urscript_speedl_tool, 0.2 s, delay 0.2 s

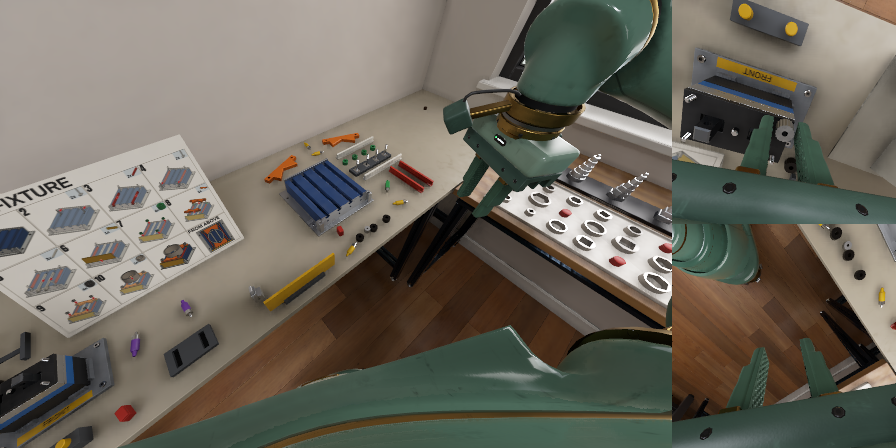R 217 256 244, 0 100 0, -22 0 98, 34. L -566 454 -41, 0 100 -1, -71 0 -70, 23. Base. Camera 553, 0 80 61, 100 0 0

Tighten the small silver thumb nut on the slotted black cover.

speedl(in_tool([0.000, 0.000, 0.000, 0.00, 0.00, 0.00]), a=5) # right
rq_move(177) # right
speedl(in_tool([-0.002, 0.000, -0.001, 0.01, -0.01, 2.06]), a=5) # left
rq_move(227) # left
set_base([0.000, 0.000, 0.00])
